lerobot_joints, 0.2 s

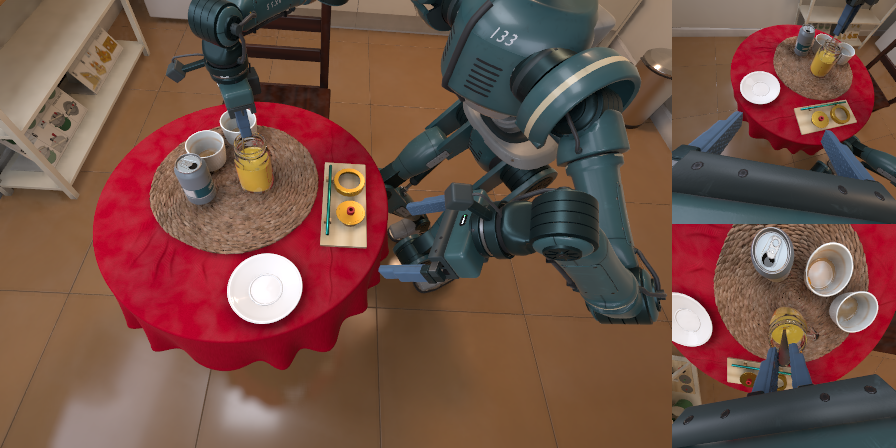R joints 101 -3 -95 35 -78 98 36, 594 -26 194, -3 0 -100, 4 -100 -1, 16. L joints 22 63 14 117 -85 91 -15, 428 328 246, 50 -50 -71, -71 -70 0, 110. Torso joints 260. Base. Camera 637 530 706, -23 -48 -85, -94 35 5
{"right_j1.pos": 101.5, "right_j2.pos": -2.7, "right_j3.pos": -94.9, "right_j4.pos": 35.0, "right_j5.pos": -77.6, "right_j6.pos": 97.5, "right_j7.pos": 35.9, "right_grip.pos": 15, "left_j1.pos": 22.0, "left_j2.pos": 63.5, "left_j3.pos": 14.1, "left_j4.pos": 117.0, "left_j5.pos": -84.9, "left_j6.pos": 90.6, "left_j7.pos": -14.6, "left_grip.pos": 100, "t1.pos": 260.4, "forward.pos": 0.0, "left.pos": 0.0, "turn_left.pos": 0.0}

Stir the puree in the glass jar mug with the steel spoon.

{"right_j1.pos": 102.3, "right_j2.pos": 2.3, "right_j3.pos": -94.6, "right_j4.pos": 42.9, "right_j5.pos": -77.3, "right_j6.pos": 97.3, "right_j7.pos": 38.9, "right_grip.pos": 7, "left_j1.pos": 22.0, "left_j2.pos": 63.5, "left_j3.pos": 14.1, "left_j4.pos": 117.0, "left_j5.pos": -84.8, "left_j6.pos": 90.6, "left_j7.pos": -14.6, "left_grip.pos": 100, "t1.pos": 260.4, "forward.pos": 0.0, "left.pos": 0.1, "turn_left.pos": 0.0}
